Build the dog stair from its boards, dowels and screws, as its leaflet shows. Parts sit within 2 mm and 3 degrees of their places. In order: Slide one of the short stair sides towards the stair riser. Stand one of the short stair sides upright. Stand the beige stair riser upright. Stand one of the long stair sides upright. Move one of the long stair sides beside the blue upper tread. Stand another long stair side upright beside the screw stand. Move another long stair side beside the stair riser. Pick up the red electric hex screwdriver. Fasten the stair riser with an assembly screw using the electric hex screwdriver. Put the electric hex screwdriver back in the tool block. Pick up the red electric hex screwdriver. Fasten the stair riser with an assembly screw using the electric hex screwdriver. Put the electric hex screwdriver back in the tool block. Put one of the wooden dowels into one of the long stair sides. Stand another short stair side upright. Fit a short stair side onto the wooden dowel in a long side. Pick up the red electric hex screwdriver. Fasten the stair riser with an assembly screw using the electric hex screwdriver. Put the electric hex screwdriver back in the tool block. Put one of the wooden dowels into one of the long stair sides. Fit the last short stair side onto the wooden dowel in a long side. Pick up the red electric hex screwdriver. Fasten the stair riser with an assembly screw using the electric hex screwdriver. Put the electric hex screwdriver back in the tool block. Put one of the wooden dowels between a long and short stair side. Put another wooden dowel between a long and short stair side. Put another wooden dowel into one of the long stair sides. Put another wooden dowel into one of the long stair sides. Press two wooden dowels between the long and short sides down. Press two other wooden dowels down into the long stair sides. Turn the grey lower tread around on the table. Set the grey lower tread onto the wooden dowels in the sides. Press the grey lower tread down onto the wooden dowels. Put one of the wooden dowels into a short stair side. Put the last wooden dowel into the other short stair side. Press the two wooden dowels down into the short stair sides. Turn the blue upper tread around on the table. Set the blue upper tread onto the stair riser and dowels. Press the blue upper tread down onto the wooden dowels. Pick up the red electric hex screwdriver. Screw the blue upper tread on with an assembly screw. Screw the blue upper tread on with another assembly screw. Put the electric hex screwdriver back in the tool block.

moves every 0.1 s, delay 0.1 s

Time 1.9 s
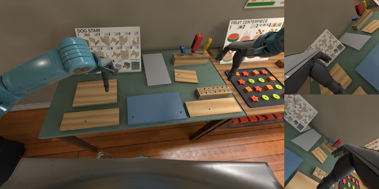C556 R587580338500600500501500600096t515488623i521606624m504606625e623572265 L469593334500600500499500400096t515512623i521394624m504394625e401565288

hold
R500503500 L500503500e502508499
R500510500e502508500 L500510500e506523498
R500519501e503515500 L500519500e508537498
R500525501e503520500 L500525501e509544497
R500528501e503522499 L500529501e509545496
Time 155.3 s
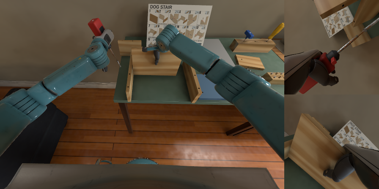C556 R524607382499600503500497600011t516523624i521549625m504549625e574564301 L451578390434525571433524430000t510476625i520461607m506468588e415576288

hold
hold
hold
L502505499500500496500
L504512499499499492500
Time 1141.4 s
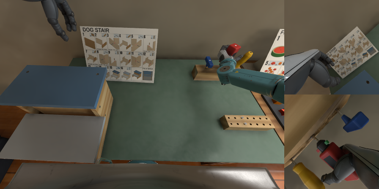C556 R633601389589500545455500589058t515510625i521583625m504583626e613560285 L446547342500600501499501400040t515481624i521426625m504425625e392538287

R504507502
Rt501501499
R501502500
hold
hold
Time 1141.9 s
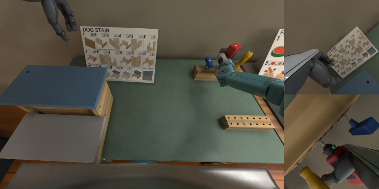C556 R634605389589501546454501589057t515511624i521583625m504583626e611562286 L446547342500600501499501400040t515481624i521426625m504425625e392538287

Rt500512501i500490500m500490500
Rt499527499i501488502m499486502
Rt499532497i501476495m500477492
Rt500533494i500476494m500477491
Rt503525493i499477492m501478489
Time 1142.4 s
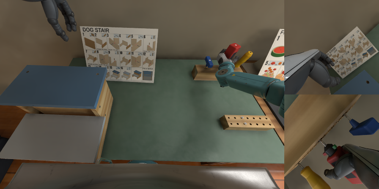C556 R635605389589500546454501589022t514532624i522569626m504568625e611562286 L446547342500600501499501400040t515481624i521426625m504425625e392538287

Rt504510496i498479489m501481487
Rt505497499i497479488m501485488
Rt505485501i498480487
Rt504476501i498482485
Rt502475502i498483485
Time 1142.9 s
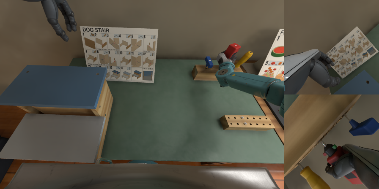C556 R634605389589500546454501589000t517533622i521545615m505539607e611562286 L446547342500600501499501400040t515481624i521426625m504425625e392538287

hold
hold
hold
Rt494519500i499494491m500496490
Rt489527500i499493490m500490484
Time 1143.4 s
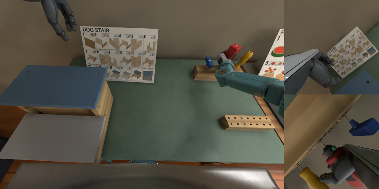C556 R634605389589500545455500589015t519508624i520537607m505538606e610563286 L446547342500600501499501400040t515481624i521426625m504425625e392538287

Rt485525499m500490483
Rt488515499i499491491m500491482
Rt495508499i499489489m500491482
Rt505506500m500492482
Rt514507501i499491493m500492482
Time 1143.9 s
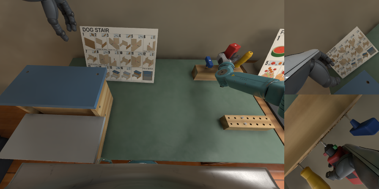C556 R634605389589500545455500589000t506523625i520540605m505535595e610563286 L446547342500600501499501400040t515481624i521426625m504425625e392538287

Rt520505500i499491493
R500499501500500500500
hold
hold
hold
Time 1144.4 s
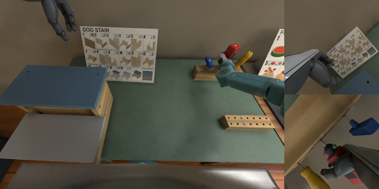C556 R634605389589500546454501589000t525522626i520540605m505534594e611562286 L446547342500600501499501400040t515481624i521426625m504425625e392538287

R500491502
R500482502
R501470502
R500463501
R501458501e515477494
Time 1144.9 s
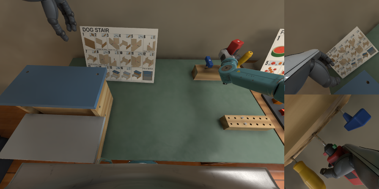C556 R634597389589500546454502589000t526522626i520540605m505534594e614559284 L446547342500600501499501400040t515481624i521426625m504425625e392538287

R501457501e514476494
R501456501e512478495
R500456500e511480494
R500456500e510480494
R500457500e508481495
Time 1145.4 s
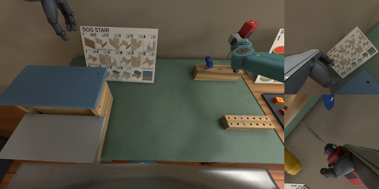C556 R634573389589500546454500589000t526522626i520540605m505534594e622546281 L446547342500600501499501400040t515481624i521426625m504425625e392538287

R500459500e507483495
R500463500e505484496
R500470500
R500476500
R500487500
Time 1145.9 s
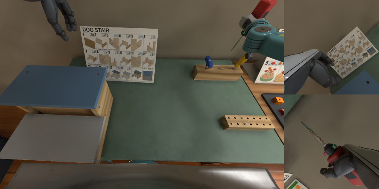C556 R635557390589500545455500589000t526522626i520540605m505534594e624540279 L446547342500600501499501400040t515481624i521426625m504425625e392538287

R500494500
hold
hold
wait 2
B497495498
B491487495
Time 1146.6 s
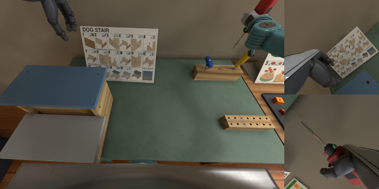C556 R635555390589500545455500589000t526522626i520540605m505534594e624538279 L446547342500600501499501400040t515481624i521426625m504425625e392538287

B484477492
B478467489
B473459486
B469454484
B466450482
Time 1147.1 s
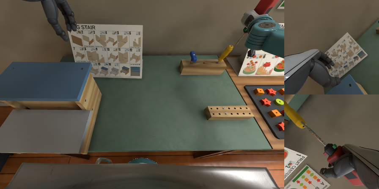C556 R635555389589500545455500589000t526522626i520540605m505534594e625538278 L446547342500600500499500400040t515481624i521426625m504425625e392538286

B464447481
R500499499 B463446481
B464447482
B466450483
B469455484
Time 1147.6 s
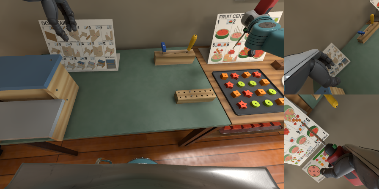C556 R634555390589500545455500589000t526522626i520540605m505534594e621538281 L446547342500600501499501400040t515481624i521426625m504425625e389538288

B474461486
B479468489
B485477492
B491486495
hold
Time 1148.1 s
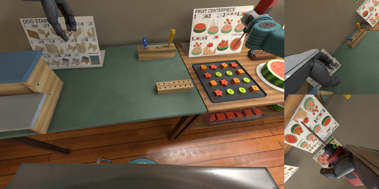C556 R634555390589500546454500589000t526522626i520540605m505534594e623538280 L446546342500600501499501400040t515481624i521426625m504425625e391538287

hold
R487502497499498500500 L506509504500502500500 B500500500
R475505492499496500500 L515517505500505500500
R466507487499495501500 L523524507500507500500
R459508486499494501500 L525529509500508500500
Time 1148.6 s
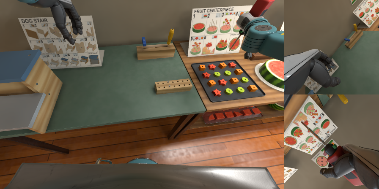C556 R626557387587500550450501587000t526522626i520540605m505534594e625539278 L452553344500600501493501400040t515481624i521426625m504425625e394541289

R453509486499493500500 L527533511500509500500
R451510485499492500500e499502501 L529533511500509500500
R451510484499492501500e496501505 L531533511500509500500
R451509484499493501500e495504506 L530534511500510500500
R451510485499493500500e493505508 L530534511501510499500
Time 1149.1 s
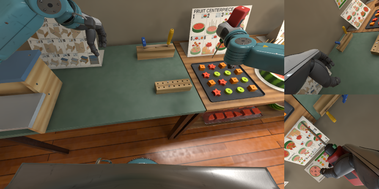C556 R601562379579501561439502579000t527522626i520540605m505534594e624541279 L467570350499600500477500403040t515481624i521426625m504425625e402549293

R451510485499492500500e491505510 L530534511501509499500
R451510484499492500500e489505512 L530534511500509500500
R451510484499493500500e488506513 L530534511500510500500
R452510485499493500500e486507514 L530534511500510499500
R452510485499492501500e483507515 L529534511501509499500
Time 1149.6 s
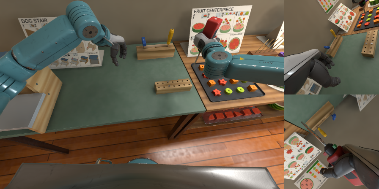C556 R577567372571501570430503571000t527522626i520540605m505534594e620544283 L481586355500600500462499408040t515481624i521426625m504425625e410556296

R452511484499492501500 L530534511501509500500
R453512485499493500500 L529533511501509500500
R459519487499494500500 L528532510500509500500
R467527490499495501500 L526530510500509499500
R481532494499496501500e487516505 L524526509500508499500
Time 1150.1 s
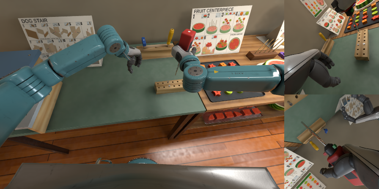C556 R552577364561503579421504561000t527522626i520540605m505534594e608552292 L498605361500600499446499416040t515481624i521426625m504425625e425564300

R493532498e491514502 L520523507501506500500
R500527499 L516518506501505500500
R500520499499500500500 L513514505501504500500
R500510500 L507507503
R500503500
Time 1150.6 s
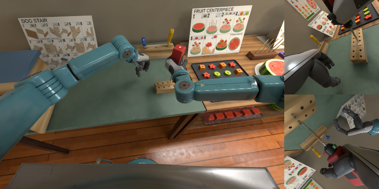C556 R551589364560503580420504560000t527522626i520540605m505534594e605558292 L505614364499600500439500421040t515481624i521426625m504425625e433567300

hold
hold
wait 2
L501499499
hold
hold
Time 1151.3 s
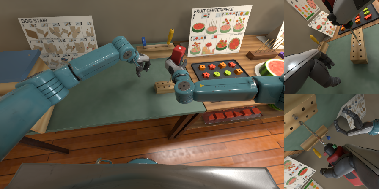C556 R551589364560503580420504560000t527522626i520540605m505534594e605558292 L505614364500600500439500421040t515481624i521426625m504425625e433567300

hold
R500505499500500500500
R501509499
R501508499
hold
hold
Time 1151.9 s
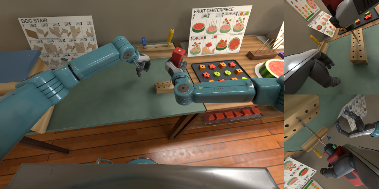C556 R551592364560503580420504560000t527522626i520540605m505534594e605559291 L506613364500600500439500421040t515481624i521426625m504425625e433567300

hold
R500500500
R500501500
R500502500
R500502500
R500503500
hold
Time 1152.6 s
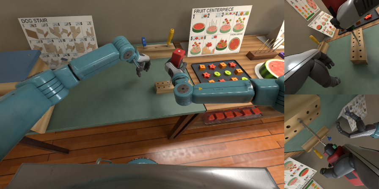C556 R551593364560503580420504560000t527522626i520540605m505534594e605560291 L506613364500600500439500421040t515481624i521426625m504425625e433567300

R500503499
R500504499
hold
hold
hold
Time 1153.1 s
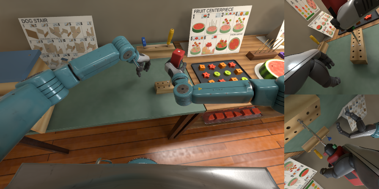C556 R551593364560503580420504560000t526522626i520540605m505534594e605560291 L506613364500600500439500421040t515481624i521426625m504425625e434567301

hold
R500503500
hold
hold
R500504499
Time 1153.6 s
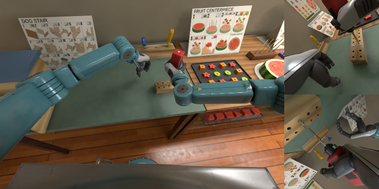C556 R551594364560503580420504560000t526522626i520540605m505534594e605560291 L506613364500600500439500421040t515481624i521426625m504425625e434567301

hold
hold
hold
R500502500
R500501500
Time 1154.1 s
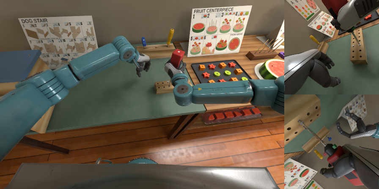C556 R551594364560504580420504560000t526522626i520540605m505534594e605560291 L506613364500600500439500421040t515481624i521426625m504425625e434567301

hold
R500501499
hold
hold
hold
